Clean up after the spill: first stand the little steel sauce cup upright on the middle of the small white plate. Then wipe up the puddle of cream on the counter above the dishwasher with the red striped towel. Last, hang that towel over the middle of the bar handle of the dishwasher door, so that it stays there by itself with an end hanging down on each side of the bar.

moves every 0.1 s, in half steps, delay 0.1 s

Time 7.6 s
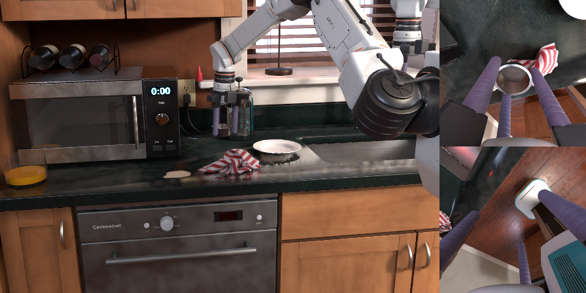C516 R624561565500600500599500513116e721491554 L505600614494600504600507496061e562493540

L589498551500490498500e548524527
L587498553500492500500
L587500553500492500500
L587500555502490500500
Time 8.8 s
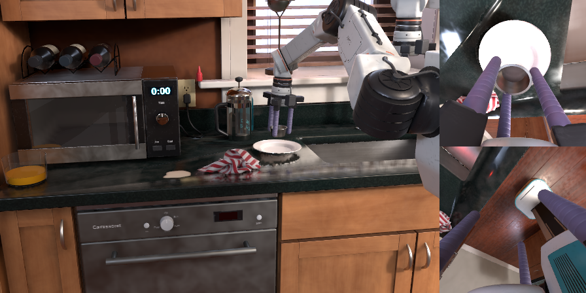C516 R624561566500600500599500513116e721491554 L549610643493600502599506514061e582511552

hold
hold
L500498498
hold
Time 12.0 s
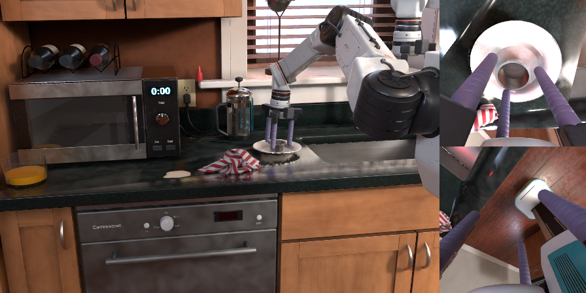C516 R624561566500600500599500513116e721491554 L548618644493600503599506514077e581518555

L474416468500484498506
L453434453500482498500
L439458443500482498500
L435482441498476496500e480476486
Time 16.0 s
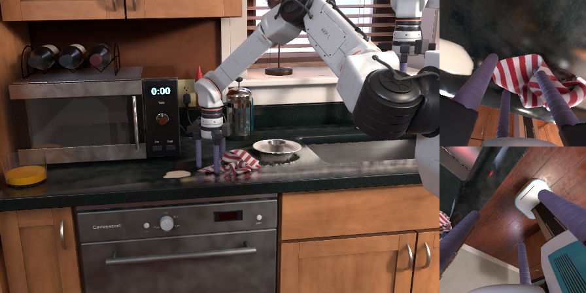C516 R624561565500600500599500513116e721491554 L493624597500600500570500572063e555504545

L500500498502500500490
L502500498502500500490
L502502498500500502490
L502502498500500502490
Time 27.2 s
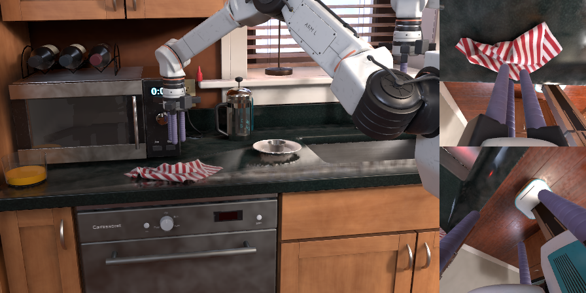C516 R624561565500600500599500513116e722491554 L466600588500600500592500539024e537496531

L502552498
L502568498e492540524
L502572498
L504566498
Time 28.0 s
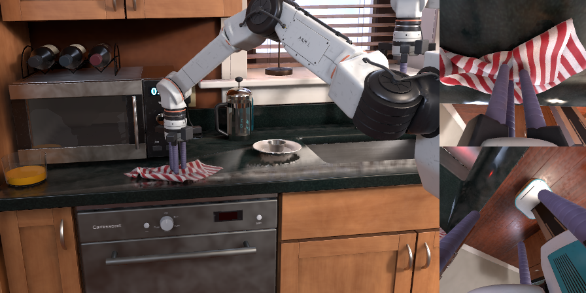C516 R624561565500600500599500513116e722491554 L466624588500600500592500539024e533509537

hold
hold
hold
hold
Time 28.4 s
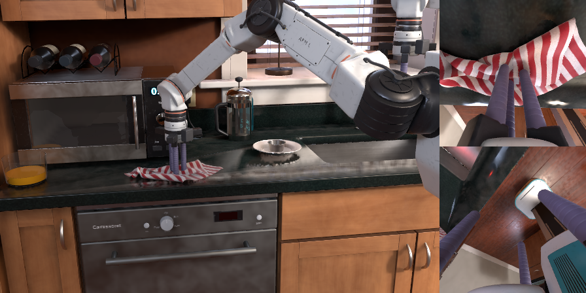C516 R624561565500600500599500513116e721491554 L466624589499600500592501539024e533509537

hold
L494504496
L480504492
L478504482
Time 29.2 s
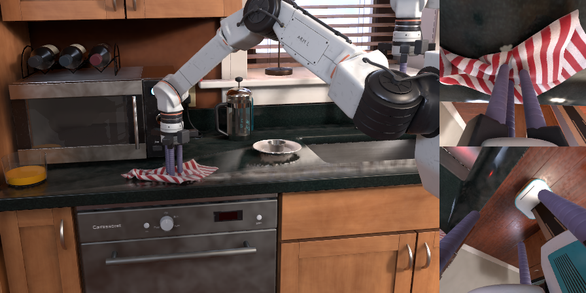C516 R624561565500600500599500513116e721491554 L466624584499600501592501539025e534505535

L552504523
L532504538
L506504542
L480504536
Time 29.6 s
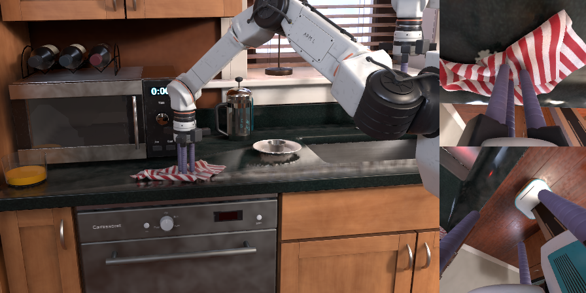C516 R624561565500600500599500513116e721491554 L472624590499600500592501539024e537507538

L458504522
L446504501
L448504479
L464504462
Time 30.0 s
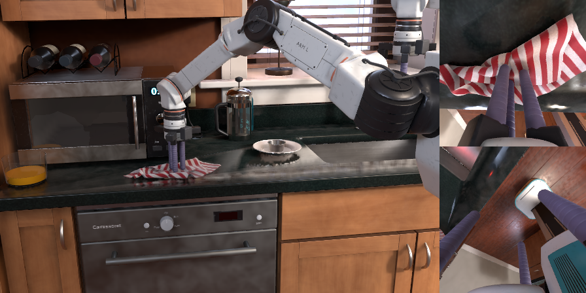C516 R624561566500600500599500513116e721491554 L462624592499600500592501538024e530514537

L487504452
L514504458
L538504472
L548504487
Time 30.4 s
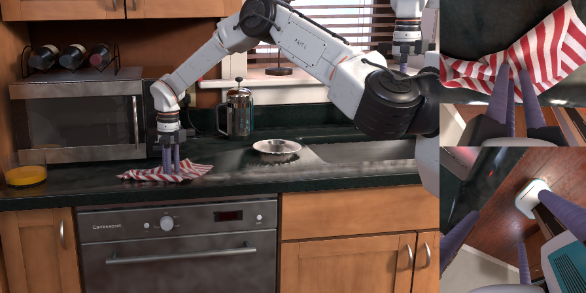C516 R624561565500600500599500513116e721491554 L462624586499600501592501539024e530510535

L546504503
L534504516
L518504524
L504504524
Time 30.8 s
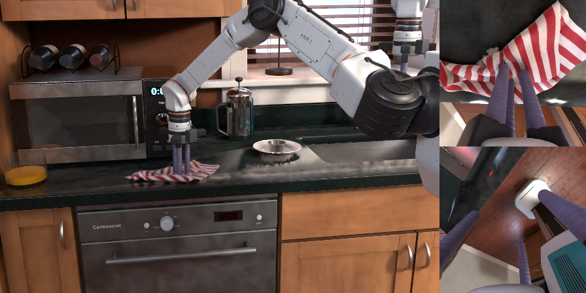C516 R624561565500600500599500513116e721491554 L469624588499600500592501539025e535506537

L490504520
L482504510
L476504500
L484504490
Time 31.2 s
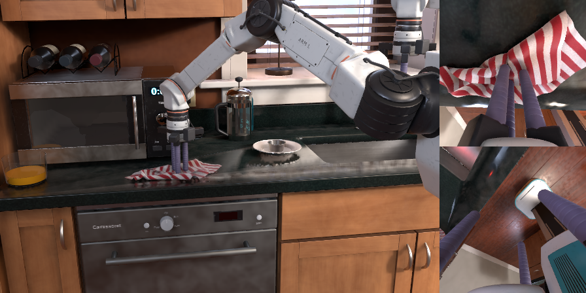C516 R624561565500600500599500513116e721491554 L466624591499600500592501538024e532510537

L502504482
L510506482
L508504486
hold
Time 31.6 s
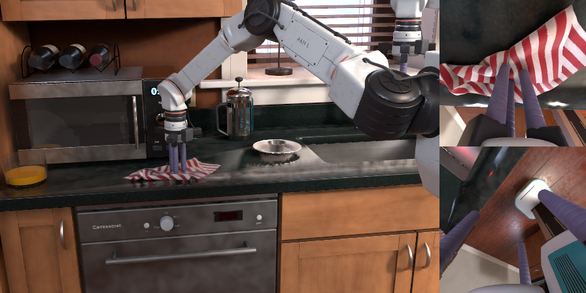C516 R624561565500600500599500513116e721491554 L466624589499600501592501539024e532509536

hold
hold
L504496494498500498500
L504488492498500496540
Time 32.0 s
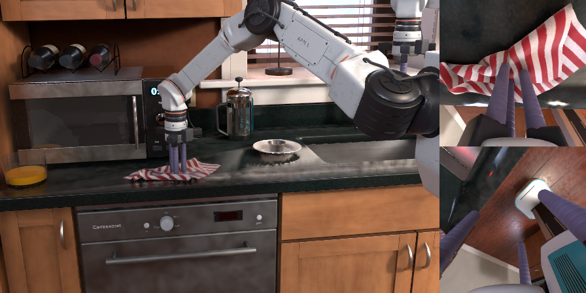C516 R624561565500600500599500513116e721491554 L466624589499600500592501538024e532508536

L502484490498500496540
L502484490500500498540
L502492490500500500540
L500504490500500500528
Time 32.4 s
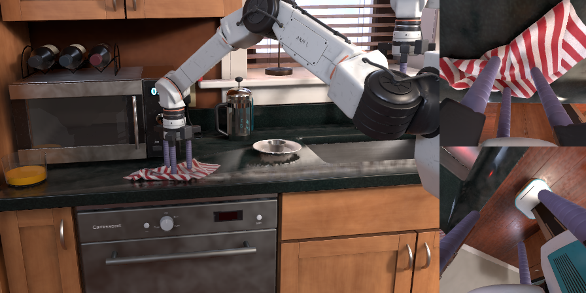C516 R624561565500600500599500513116e721491554 L466622587501600500592499538070e532507535

L500514494
L502516496
L502508498
hold
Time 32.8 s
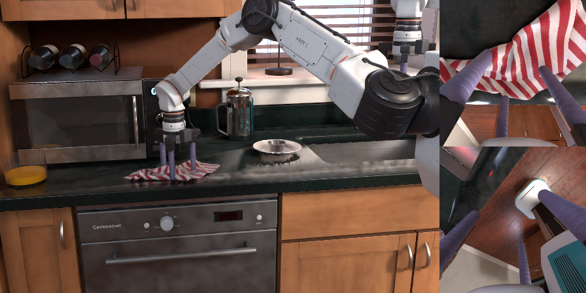C516 R624561565500600500599500513116e722491554 L466625586501600500592499538092e531508535

hold
hold
L502504496498498500490
L502504496498498500490
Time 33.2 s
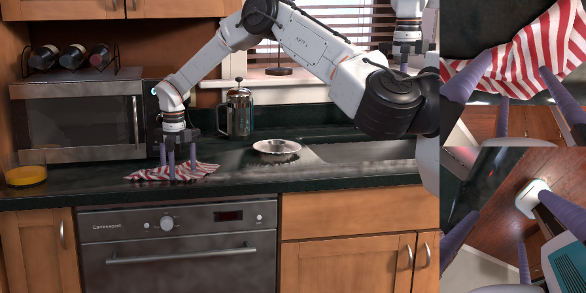C516 R624561565500600500599500513116e721491554 L466625586501600500592499539092e531508535

L502504496498500500490
L502504496498500500490
L502504496498500500490
L502504494498500500490
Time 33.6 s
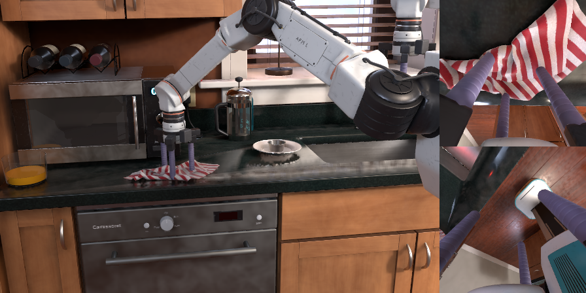C516 R624561565500600500599500513116e721491554 L466625587501600501592499539077e531508535

L504504494496500500490
L504504494496500500490
L502504494498500500490
L502504494498500500490
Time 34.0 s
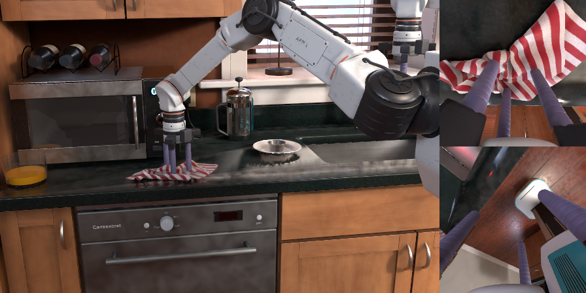C516 R624561565500600500599500513116e721491554 L466625587501600500592499539058e531508535

L502504494498500500490
L504504494498500500490
L504506494496500500490
L502506494496500500490
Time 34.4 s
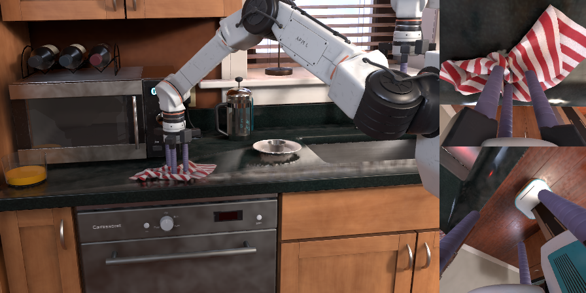C516 R624561565500600500599500513116e721491554 L466625587501600501592499538035e531508535

L502506492498500500490
L502506492498500500490
L502506492498500500490
L502506494498500500490
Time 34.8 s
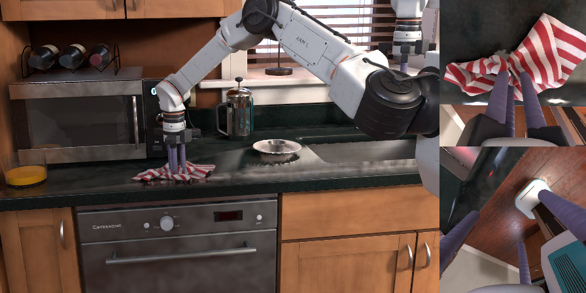C516 R624561565500600500599500513116e721491554 L466625587500600501592499538017e531508535

L502504494496498500492
L502504494496498500492
L504506494498500500494
L504504494500500500494
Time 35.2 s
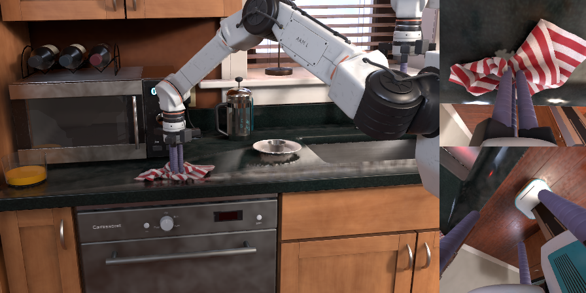C516 R624561565500600500599500513116e721491554 L465624587500600500592500539010e531508535

L502504494498500500495
hold
hold
hold
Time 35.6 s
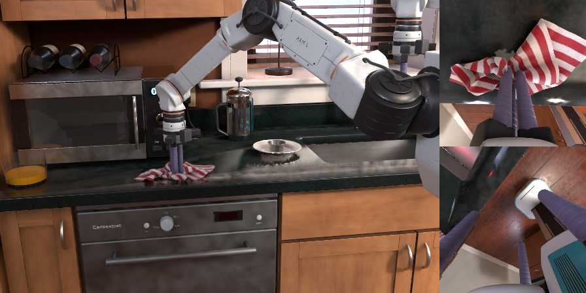C516 R624561565500600500599500513116e721491554 L465624586500600500592500539010e531508535

hold
L502478494500492498500
L500450490500484498500
L498420490500480500500
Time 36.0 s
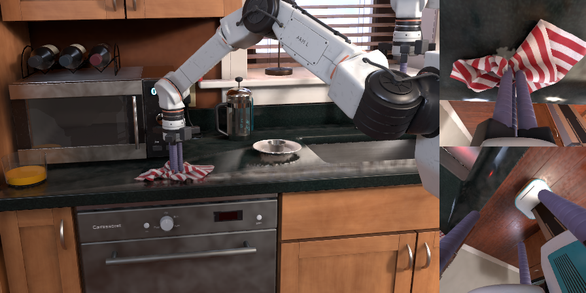C516 R624562566500600500599500513116e721491554 L465621586501600500590499543010e531507535

L500400486500476502500
L504396474500472500500
L506406458500468500500
L509434448502466498500e528452476
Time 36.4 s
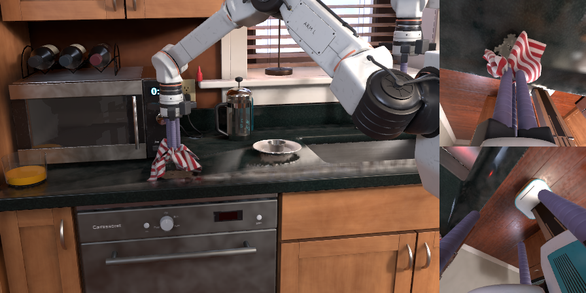C516 R624561565500600500599500513116e722491554 L465601581500600501580499560010e536495529

L513460442506466498500e524458476
L517480438508466498500e522460470
L519490432508464498500e520462468
L523494426510464498500e520462466
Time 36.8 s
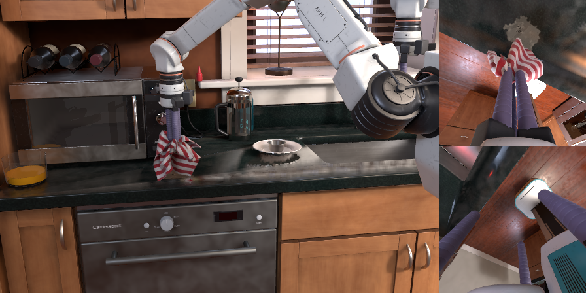C516 R624561565500600500599500513116e721491554 L468593568501600506561495579010e542484522

L525498420510466498500e520464464
L525504422510466498500
L521510430508464498500
L517520440510464496500
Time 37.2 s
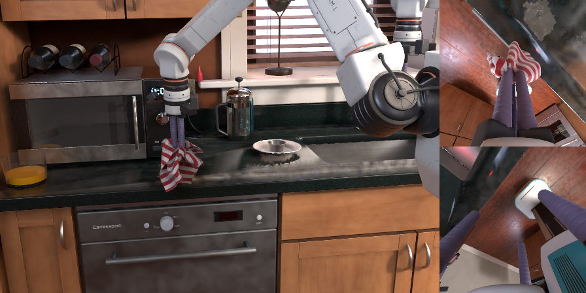C516 R624561565500600500599500513116e721491554 L473595550499599515534486593010e547473510

L517528450512466496500
L516540458516468496500
L514550466518470494500
L510558478520472492500
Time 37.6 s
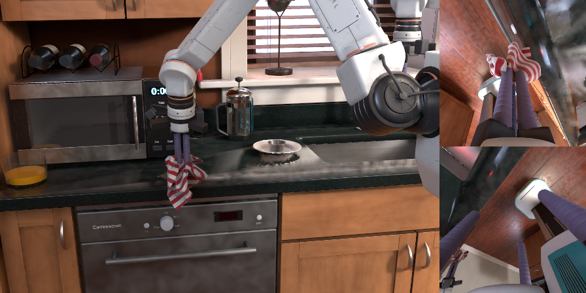C516 R624561566500600500599500513116e721491554 L475602541498597524512476596010e544471504

L508564490520472494500e429520451
L506560498520470494500e431526451
L504552500522470494500e435530451
L504554502522472494500e431540449
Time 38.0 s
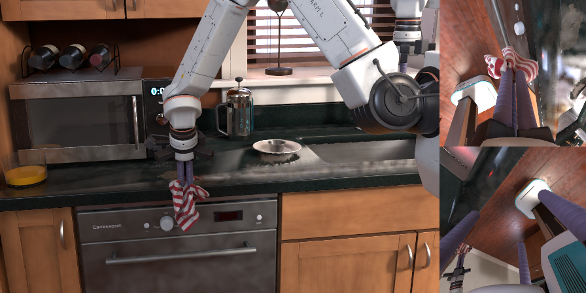C516 R624561565500600500599500513116e721491554 L476616540497592539489461591009e529475492

L502560504522476494500e421552439
L502564506520480496500e421562441
L502562508516486496500e429566455
L502558510514488496500e442566471
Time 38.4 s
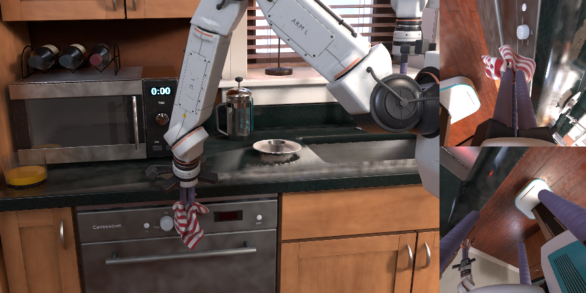C516 R624561565500600500599500513116e722491554 L476632541494585552470448580009e510489477

L500550512514488496500e454558487
L500536508512490498500e468544498
L502514502
L502500498
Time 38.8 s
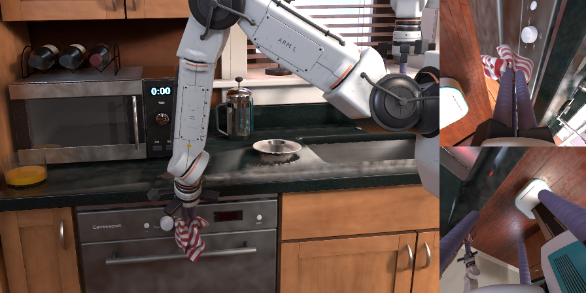C516 R624561566500600500599500513116e722491554 L476641543492581558464443574009e503498476

hold
hold
hold
hold
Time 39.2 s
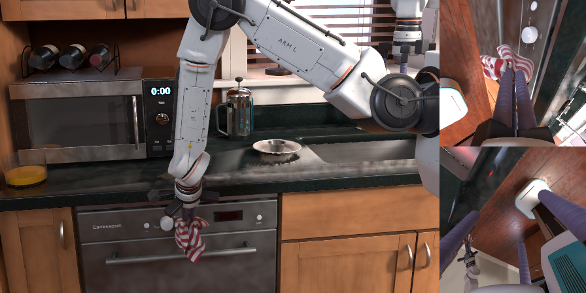C516 R624561565500600500599500513116e722491554 L476641543492581558464443574009e503498476

L500498500
hold
hold
hold
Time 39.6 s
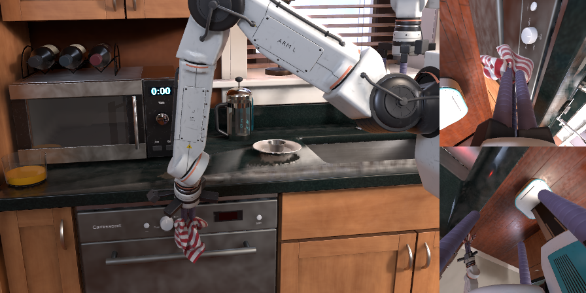C516 R624561565500600500599500513116e722491554 L476641543492581558464443574009e503498476

hold
hold
hold
hold
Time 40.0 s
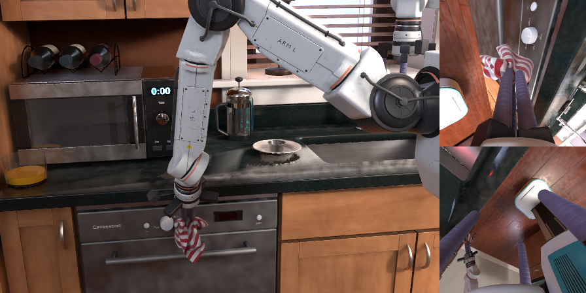C516 R624561565500600500599500513116e722491554 L476641543492581558464443574009e503498476

L498502520e496510522
L494508540e497516546
L495518548e499522562
L497524544e495530552
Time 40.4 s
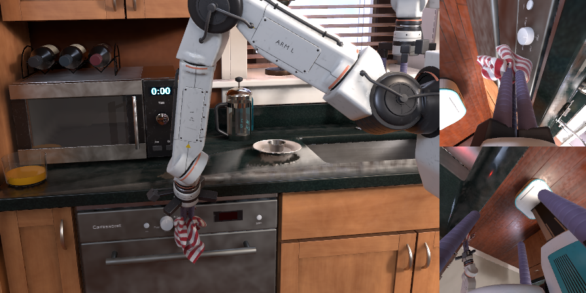C516 R624561565500600500599500513116e722491554 L475643549492581558464443574009e502499481

L498536526e484540528
L500548508e476550512
L502554498502500500500e474556508
L502552498
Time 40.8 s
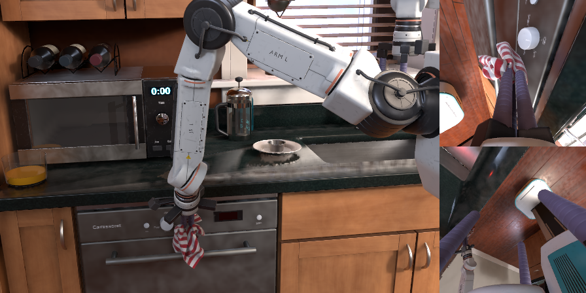C516 R624561565500600500599500513116e722491554 L474655555492581558464443574009e498511489

L500548502
L500546504496500500500
L502542508494498500500
L502538512492498500500
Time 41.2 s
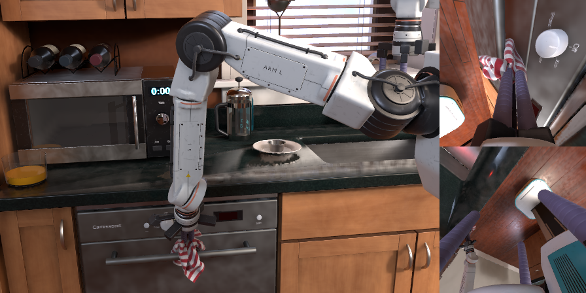C516 R624561565500600500599500513116e722491554 L474666556492582557464445575009e495521491

L500532512492500500500
L500526508494500500500
L502512504
L502500500500500500500
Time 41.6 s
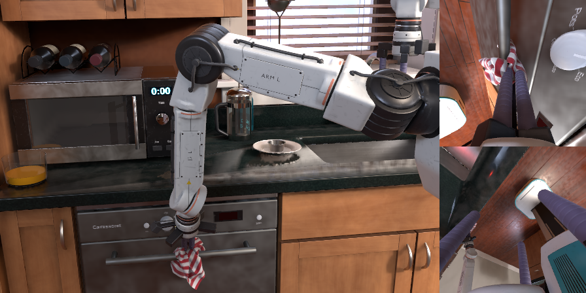C516 R624561565500600500599500513116e722491554 L474672558492585553463448577009e494526494

hold
hold
hold
hold
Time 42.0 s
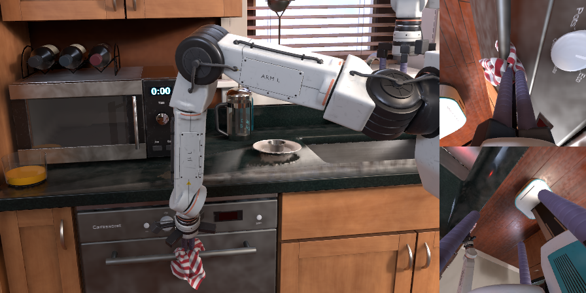C516 R624561565500600500599500513116e722491554 L474672558493584553463448577009e494526494

hold
hold
hold
hold
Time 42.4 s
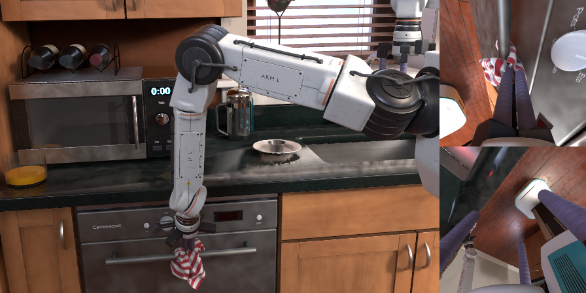C516 R624561565500600500599500513116e722491554 L474672558493584553463448577009e494526494

L502496500500500500513
L502494500500500500527
L502492498
L502490498500500500519
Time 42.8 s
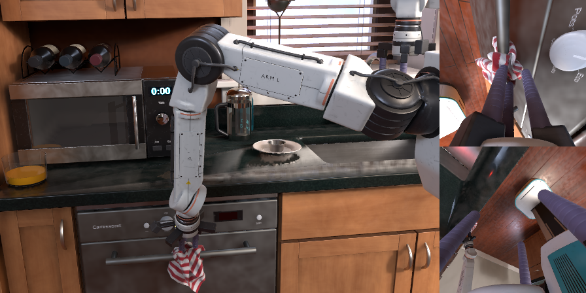C516 R624561565500600500599500513116e722491554 L474672559493585553463448577036e494525494

L502490498
L502490498500500500512
L502488498
L502486498
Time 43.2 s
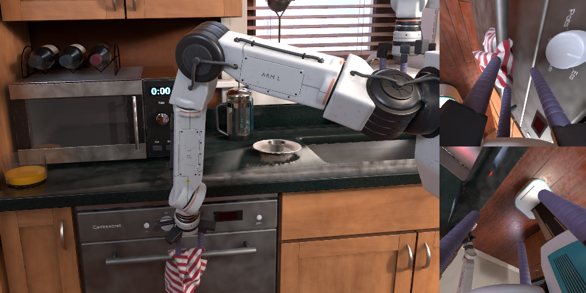C516 R624561565500600500599500513116e722491554 L474670558493585553463449577062e495524493

L504484494
L506476486
L506464478
L508454470
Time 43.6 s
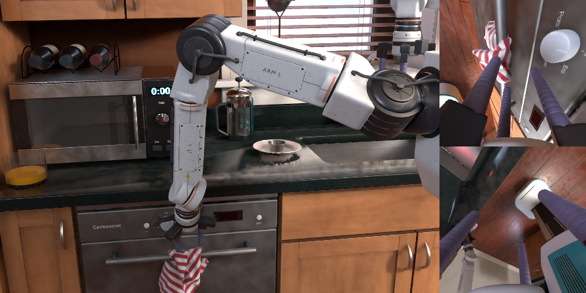C516 R624561565500600500599500513116e722491554 L474666556493585553463448577062e495521492

L516444460
L521438454
L527440450
L531444448e532440498
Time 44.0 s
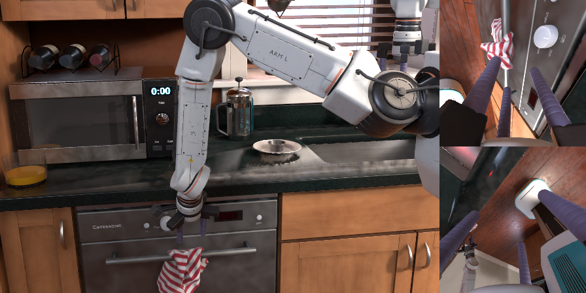C516 R624561565500600500599500513116e722491554 L478652546493585553463448577062e501504488

L529450452e536446512
L528458458e538456522
L524466464e534466526
L520472472e526474516
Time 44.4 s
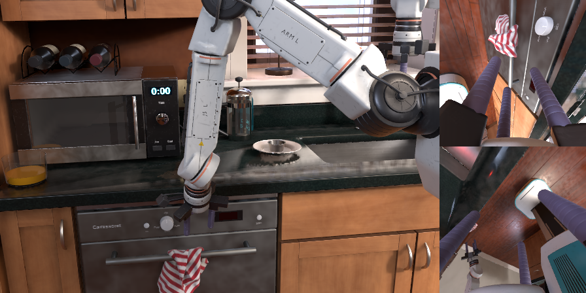C516 R624561565500600500599500513116e721492554 L483642536492585553463448577062e510493492

L512482482e512486504
hold
hold
hold
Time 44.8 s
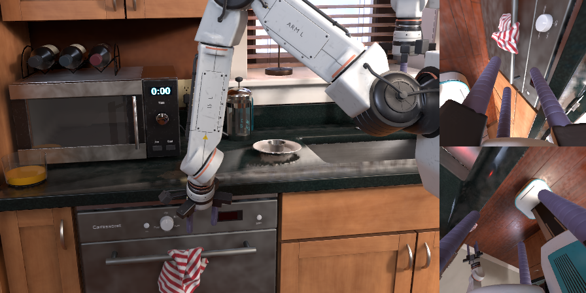C516 R624561565500600500599500513116e721491554 L485640534493585553463448577062e512491492

hold
hold
hold
hold
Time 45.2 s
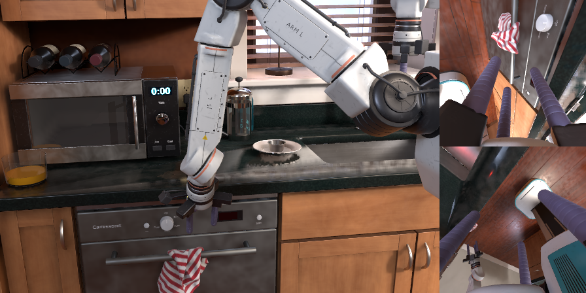C516 R624561565500600500599500513116e722491554 L485640534493585553463449577062e512491492

hold
hold
hold
hold
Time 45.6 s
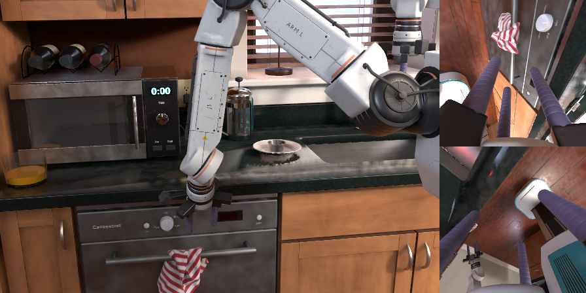C516 R624561565500600500599500513116e722491554 L485640534493585553463449577062e512491492

hold
hold
hold
hold
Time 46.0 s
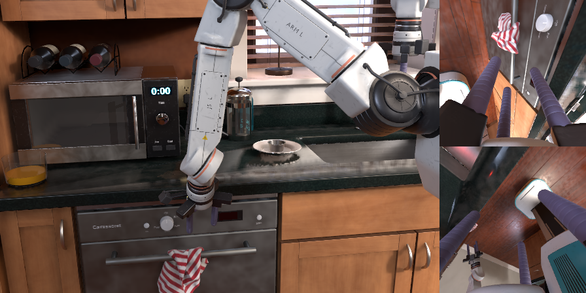C516 R624561565500600500599500513116e722491554 L485640534493585553463449577062e512491492

hold
hold
hold
hold
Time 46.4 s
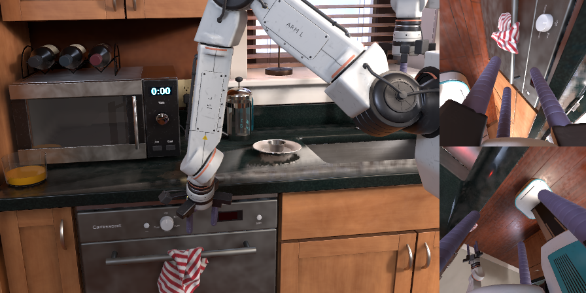C516 R624561565500600500599500513116e721491554 L485640534493585553463449577062e512491492

done
